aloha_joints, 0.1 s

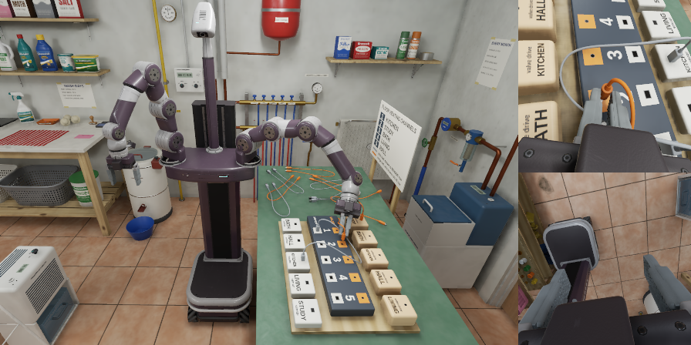R joints 31 4 3 134 0 39 -31, 285 -323 195, 0 0 -100, 0 -100 0, 94. L joints 60 57 9 72 68 55 -124, 474 567 91, 73 -24 -63, -28 -96 5, 12. Torso joints 771. Base. Camera 1330 242 823, -88 0 -48, -1 100 1
[1.048, 0.998, 0.154, 1.264, 1.191, 0.955, -2.164, 0.12, 0.544, 0.069, 0.047, 2.342, 0.000, 0.682, -0.544, 1.00, 0.771, 0.000, 0.000, 0.000]

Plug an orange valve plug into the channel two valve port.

[1.047, 1.007, 0.155, 1.259, 1.195, 0.953, -2.168, 0.00, 0.544, 0.069, 0.047, 2.342, 0.000, 0.682, -0.543, 1.00, 0.771, 0.000, 0.000, 0.000]
